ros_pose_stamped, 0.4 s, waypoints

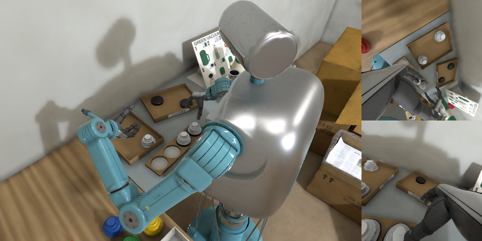R 363 -201 950, 13 35 -93, 90 -43 -4, 88, tips 16 -5 124, 21 98 126, 4 98 125. L 432 126 1136, 6 -100 0, -1 0 100, 86, tips 15 4 124, 21 -97 125, 4 -97 126. Base. Camera -115 601 1796, 41 -59 -70, -83 -56 -1
right_pose: {position: {x: 0.3634, y: -0.2007, z: 0.9499}, orientation: {x: -0.832, y: -0.521, z: -0.150, w: 0.117}}
right_gripper: {position: 0.0875}
right_thumb: {thumb_x: 0.0155, thumb_y: -0.0045, thumb_z: 0.1245}
right_index: {index_x: 0.0209, index_y: 0.0981, index_z: 0.1255}
right_middle: {middle_x: 0.0038, middle_y: 0.0979, middle_z: 0.1254}
left_pose: {position: {x: 0.4317, y: 0.1258, z: 1.1361}, orientation: {x: 0.708, y: 0.018, z: 0.023, w: 0.706}}
left_gripper: {position: 0.0861}
left_thumb: {thumb_x: 0.0150, thumb_y: 0.0040, thumb_z: 0.1243}
left_index: {index_x: 0.0214, index_y: -0.0970, index_z: 0.1255}
left_middle: {middle_x: 0.0041, middle_y: -0.0974, middle_z: 0.1255}
base: {forward: 0.0000, left: 0.0000, turn_left: 0.000}

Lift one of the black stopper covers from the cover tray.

right_pose: {position: {x: 0.4061, y: -0.2494, z: 0.9479}, orientation: {x: -0.937, y: -0.330, z: -0.095, w: 0.068}}
right_gripper: {position: 0.0873}
right_thumb: {thumb_x: 0.0156, thumb_y: -0.0044, thumb_z: 0.1245}
right_index: {index_x: 0.0210, index_y: 0.0988, index_z: 0.1255}
right_middle: {middle_x: 0.0037, middle_y: 0.0982, middle_z: 0.1254}
left_pose: {position: {x: 0.4319, y: 0.1258, z: 1.1361}, orientation: {x: 0.708, y: 0.018, z: 0.023, w: 0.706}}
left_thumb: {thumb_x: 0.0148, thumb_y: 0.0039, thumb_z: 0.1243}
left_index: {index_x: 0.0214, index_y: -0.0967, index_z: 0.1254}
left_middle: {middle_x: 0.0041, middle_y: -0.0981, middle_z: 0.1255}
base: {forward: 0.0000, left: -0.0001, turn_left: 0.000}
